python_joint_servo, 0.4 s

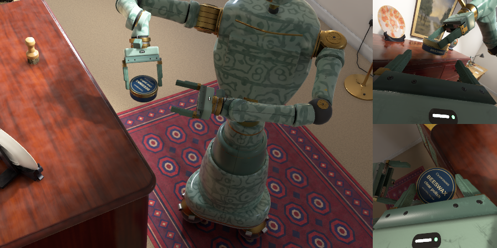R joints 134 72 -106 103 -99 82 161, 500 -347 130, 57 30 -76, 47 -88 1, 98. L joints 83 5 -85 82 -142 -8 -129, 480 -236 95, 16 -98 13, -99 -15 7, 110. Torso joints 440. Camera 1661 29 1280, -66 -12 -74, -27 96 8
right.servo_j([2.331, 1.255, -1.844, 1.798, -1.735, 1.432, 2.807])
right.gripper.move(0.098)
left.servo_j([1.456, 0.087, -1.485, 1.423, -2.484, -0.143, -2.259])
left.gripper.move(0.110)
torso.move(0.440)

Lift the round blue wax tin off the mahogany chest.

right.servo_j([2.333, 1.211, -1.825, 1.846, -1.725, 1.421, 2.875])
right.gripper.move(0.088)
left.servo_j([1.443, 0.015, -1.548, 1.245, -2.401, -0.420, -2.265])
